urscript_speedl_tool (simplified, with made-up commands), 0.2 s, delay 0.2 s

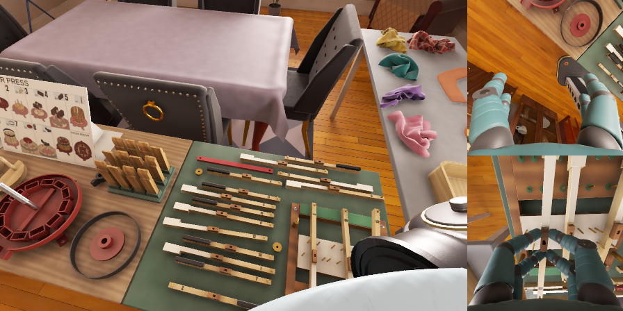R 369 624 134, 0 100 0, -97 0 24, 7, tips 19 -12 130, 19 12 130, -19 6 129, -19 -7 129. L -489 358 19, 0 100 0, 91 0 41, 112, tips 19 66 131, 19 -66 131, -19 -66 131, -19 66 131. Base. Camera 730, 0 79 61, 100 0 0

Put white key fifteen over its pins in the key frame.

right: speedl(in_tool([-0.003, -0.006, 0.003, 0.00, 0.00, 0.00]), a=5)
right: rq_move(255)
right: set_thumb([0.000, 0.000, 0.000])
right: set_index([0.000, 0.000, 0.000])
right: set_middle([0.000, 0.000, 0.000])
right: set_ring([0.000, 0.000, 0.000])
left: speedl(in_tool([0.002, 0.001, 0.000, 0.00, 0.00, 0.00]), a=5)
left: rq_move(0)
left: set_thumb([0.000, 0.000, 0.000])
left: set_index([0.000, 0.000, 0.000])
left: set_middle([0.000, 0.000, 0.000])
left: set_ring([0.000, 0.000, 0.000])
set_base([0.000, 0.000, 0.00])
